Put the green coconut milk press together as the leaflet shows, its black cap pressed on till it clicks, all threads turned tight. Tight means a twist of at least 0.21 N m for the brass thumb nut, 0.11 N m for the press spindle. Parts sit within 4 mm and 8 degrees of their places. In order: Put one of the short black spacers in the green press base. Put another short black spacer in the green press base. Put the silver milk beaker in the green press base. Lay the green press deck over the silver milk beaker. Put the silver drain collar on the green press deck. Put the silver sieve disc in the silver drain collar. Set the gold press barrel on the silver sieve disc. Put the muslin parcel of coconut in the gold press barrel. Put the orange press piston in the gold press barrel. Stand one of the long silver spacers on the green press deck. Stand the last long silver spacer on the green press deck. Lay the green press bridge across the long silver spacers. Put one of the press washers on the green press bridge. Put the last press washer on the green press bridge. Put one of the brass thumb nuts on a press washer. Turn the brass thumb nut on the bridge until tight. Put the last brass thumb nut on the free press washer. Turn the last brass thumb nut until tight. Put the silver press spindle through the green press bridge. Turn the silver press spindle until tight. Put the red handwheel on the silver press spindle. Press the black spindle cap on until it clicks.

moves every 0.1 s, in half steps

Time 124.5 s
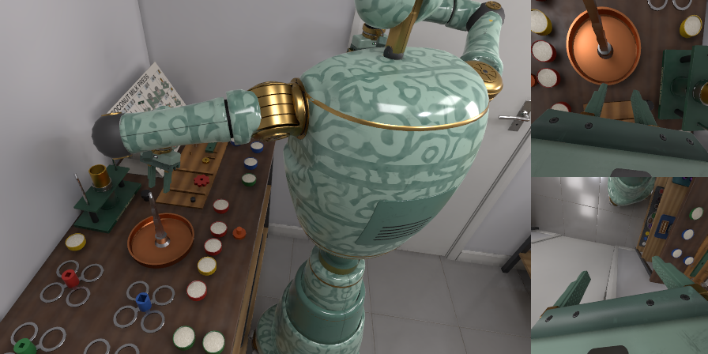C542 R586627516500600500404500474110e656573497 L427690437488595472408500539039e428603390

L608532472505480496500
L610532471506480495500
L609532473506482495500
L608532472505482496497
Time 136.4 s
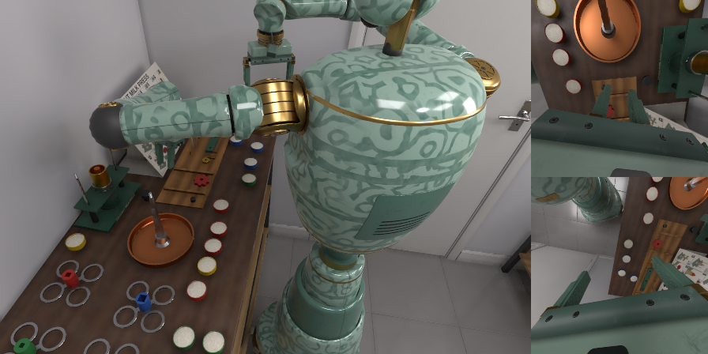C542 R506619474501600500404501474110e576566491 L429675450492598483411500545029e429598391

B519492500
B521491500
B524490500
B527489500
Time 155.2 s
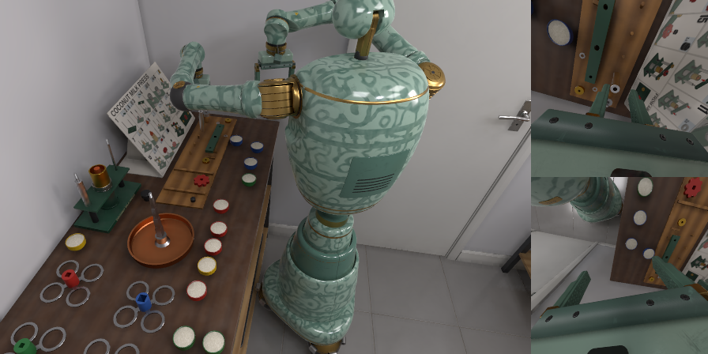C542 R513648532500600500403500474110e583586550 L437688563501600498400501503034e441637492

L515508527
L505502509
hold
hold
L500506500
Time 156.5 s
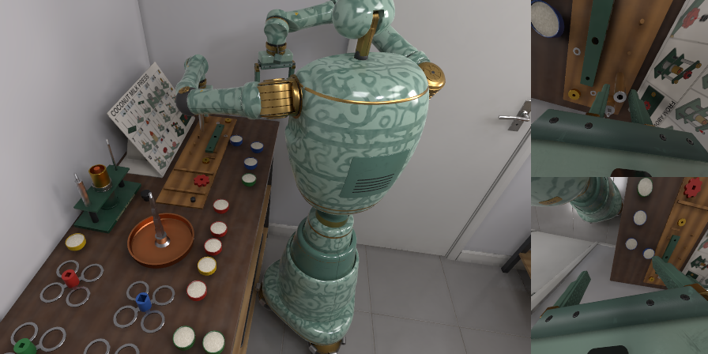C542 R513648532500600500403500474110e583586550 L439702567500600499400501502034e444644495

L500506500
hold
hold
L501498498500500500466
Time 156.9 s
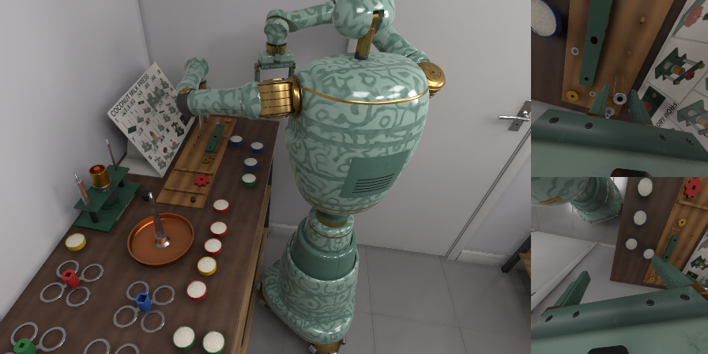C542 R513648532500600500403500474110e583586550 L439703567500600500400500502034e444644495

hold
hold
hold
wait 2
L500486500
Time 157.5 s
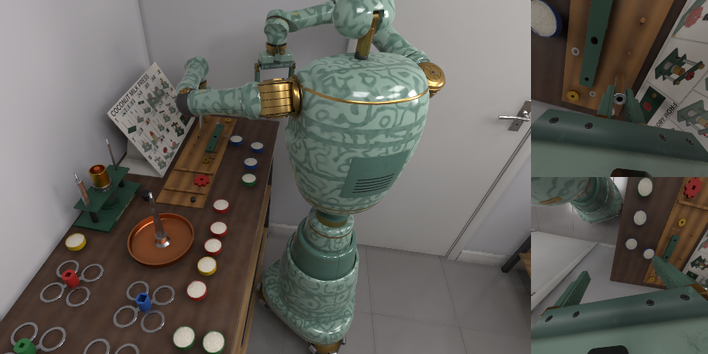C542 R513648532500600500403500474110e583586550 L439703567500600500400500502019e444644495

L500468500
L500446497
L498428493
L489418479
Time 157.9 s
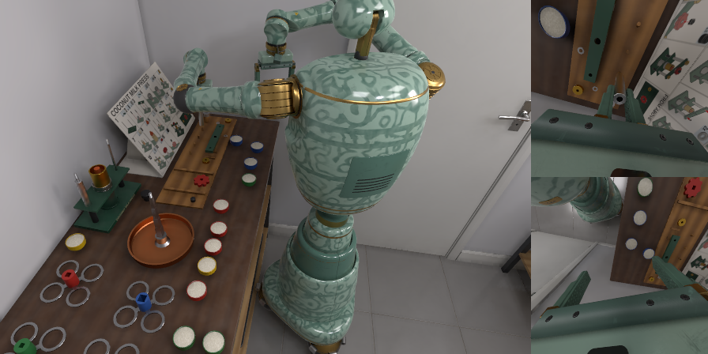C542 R513648532500600500403500474110e583586550 L438693566500600500400500502019e443640494

L478418463
L464428442
L456438426498498499500
L451446417498496499500
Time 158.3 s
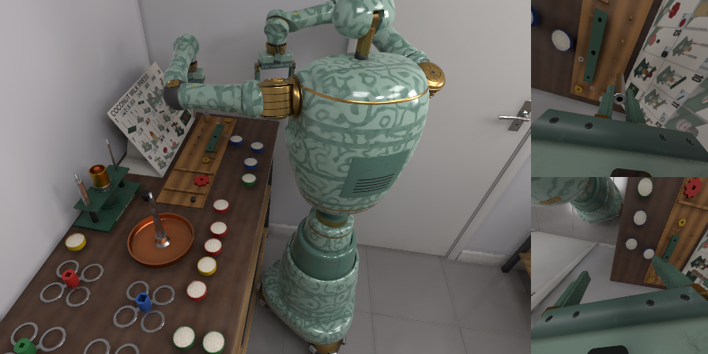C542 R513648532500600500403500474110e583586550 L431677555500600500400500502019e437632484

L448452414
L444454412500498500500
L444454412500498500500
L446452410500496500500
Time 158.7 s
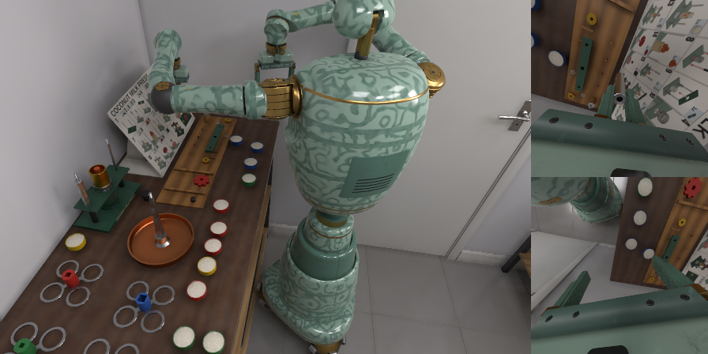C542 R513648532500600500403500474110e583586550 L420668537500600500400500500019e433625467

L446452410
L446452413
L446454413497498500500
L446456413497496500500
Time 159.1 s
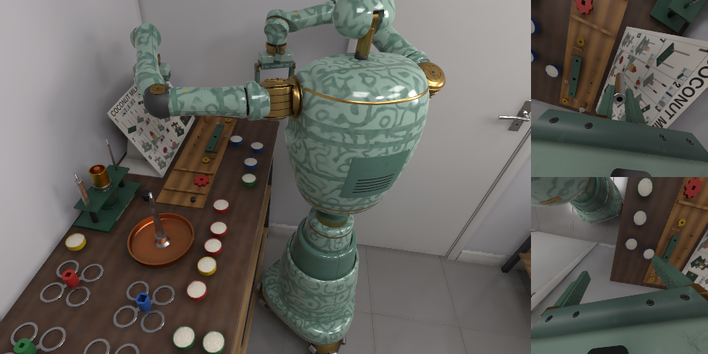C542 R513648532500600500403500474110e583586550 L408658519500600500400500498019e434620453

L444458412
L446464410500498500500
L444470409500498500500
L442474408500496500500
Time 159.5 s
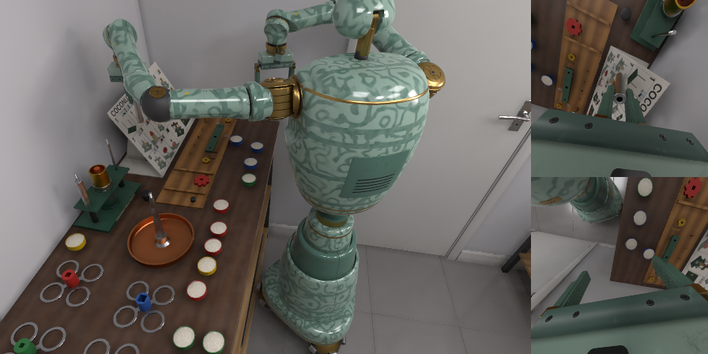C542 R513648532500600500403500474110e583586550 L396650500501600500400501496019e436616443

L444478409
L449482415499498502500
L455484427499498502500
L469488448
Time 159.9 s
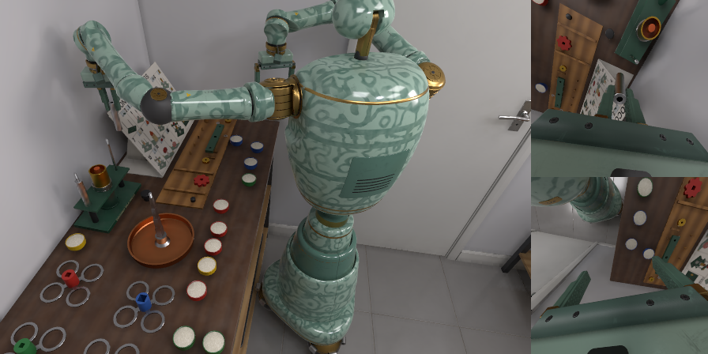C542 R513648532500600500403500474110e583586550 L385646482501600500400501494019e437614438

L480492467
L491496485
L498498496
hold
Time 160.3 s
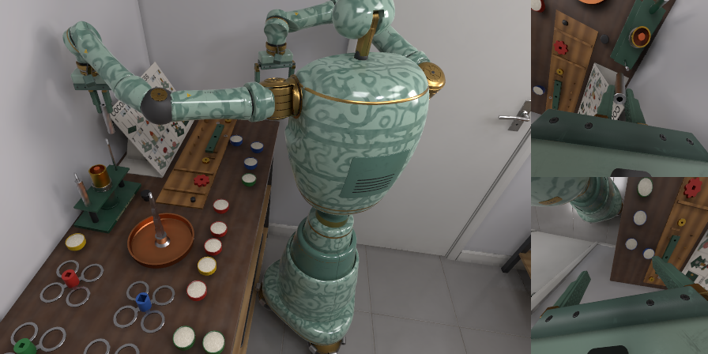C542 R513648532500600500403500474110e583586550 L382645477500600500400500494019e438614438

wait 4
L496498495
L491500488
L486500482500498500500
L483502479
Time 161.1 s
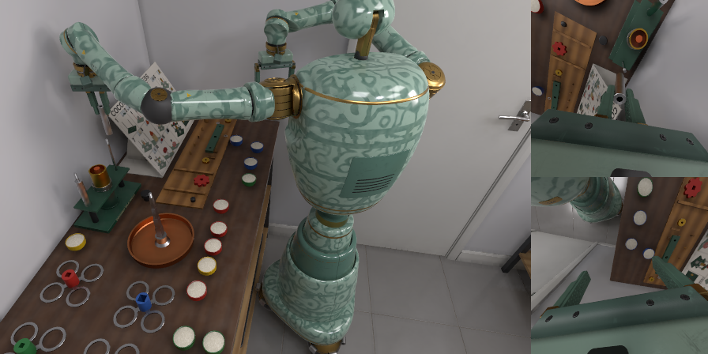C542 R513648532500600500403500474110e583586550 L380645475501600500400501494019e437614438

L487506485
L493510492499500502500
L498512496
L501512498
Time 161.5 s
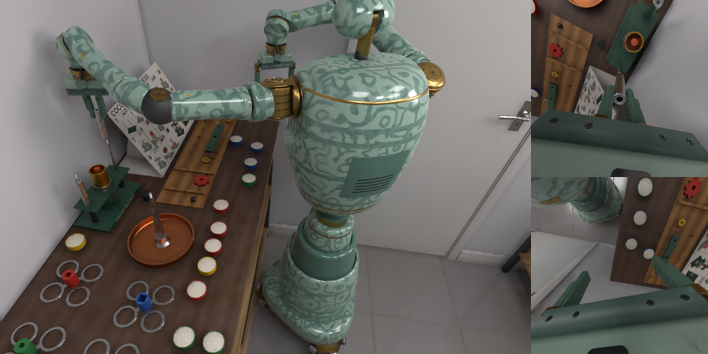C542 R513648532500600500403500474110e583586550 L378647473500600499400500493019e437614438

L501510498
L501510498
L500508500
L502506501
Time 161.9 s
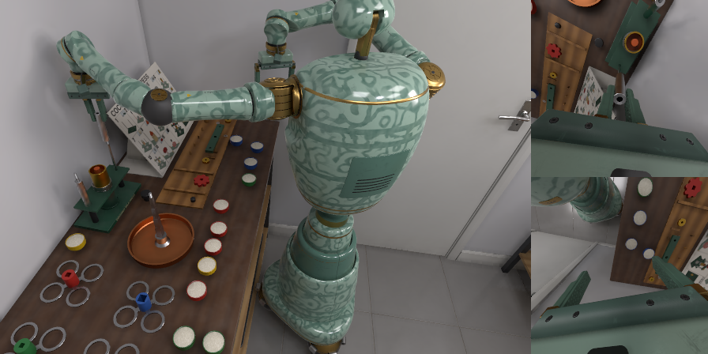C542 R513648532500600500403500474110e583586550 L378650473500600500400500493019e438614437

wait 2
L501498498
hold
L501500498
L500508500
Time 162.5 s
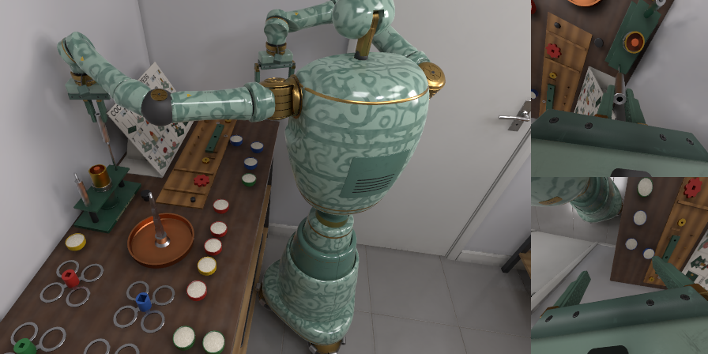C542 R513648532500600500403500474110e583586550 L378651473500600500400500493019e438614437

L500518500
L501518498
L503514500
hold
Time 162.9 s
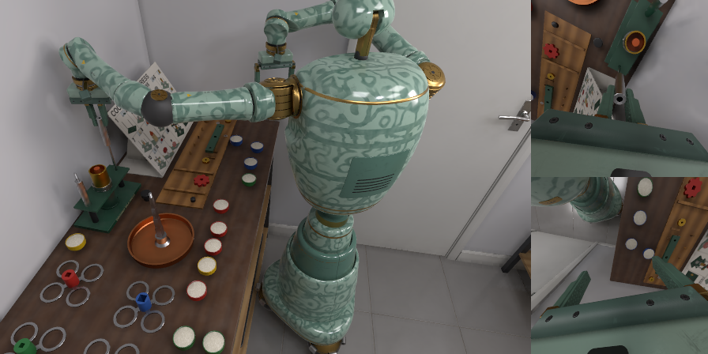C542 R513648532500600500403500474110e583586550 L378654473500600500400500493019e438615435

hold
hold
hold
L501510498
L501526498
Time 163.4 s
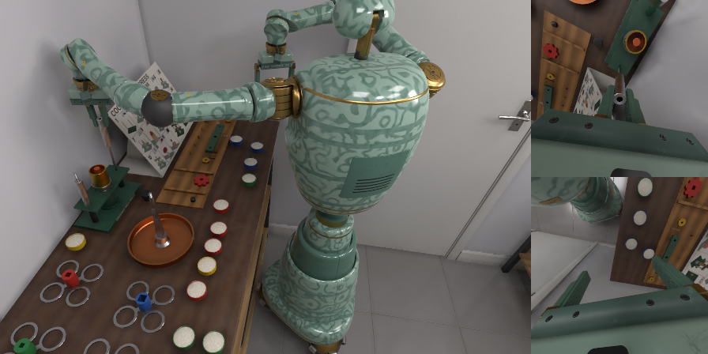C542 R513648532500600500403500474110e583586550 L378655473500600500400500493019e438615435

L501548498e502510491
L500568500
L500578500
L501580498
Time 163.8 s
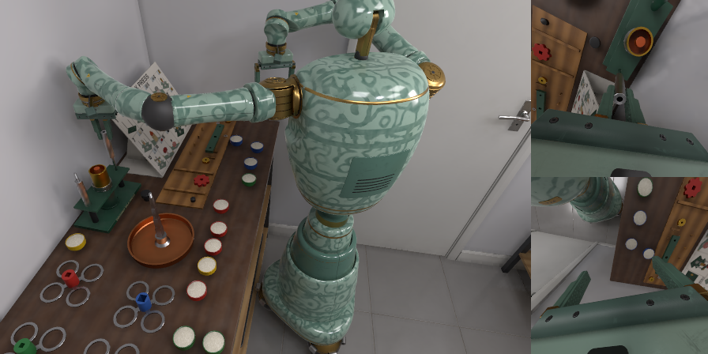C542 R513648532500600500403500474110e583586550 L378669473501600499400500493019e439616434

L501568498
L503552500
L503530500
L501514498
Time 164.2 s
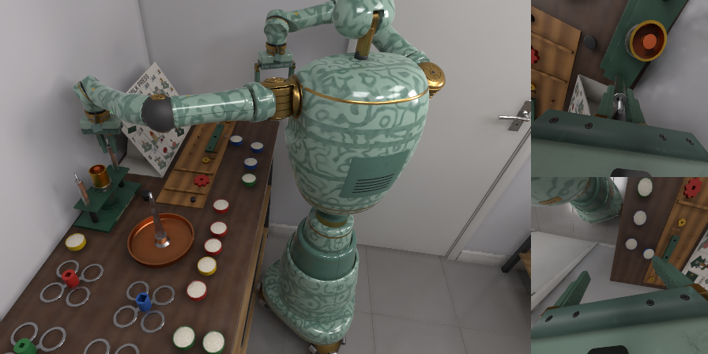C542 R513648532500600500403500474110e583586550 L379681473500600500400500493019e439617434

hold
hold
hold
L500500500500500500512
hold
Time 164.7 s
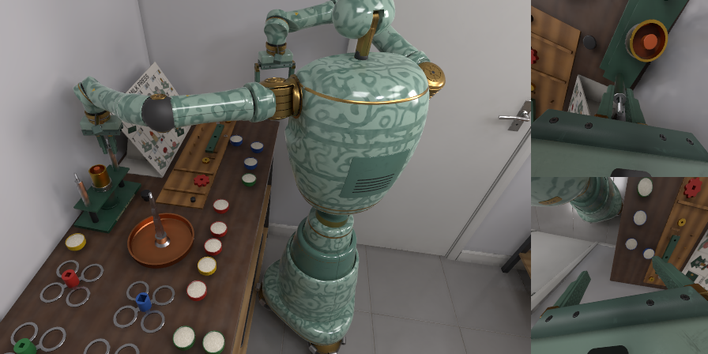C542 R513648532500600500403500474110e583586550 L379681473500600500400500493026e439617434

hold
hold
L503490500
L503476500
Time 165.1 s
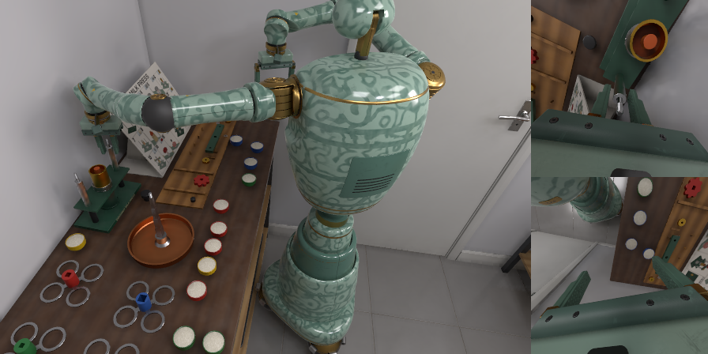C542 R513648532500600500403500474110e583586550 L379682473500600500400500493031e439617434

L502456501
L502434501
L510422507
L523422520500502500500
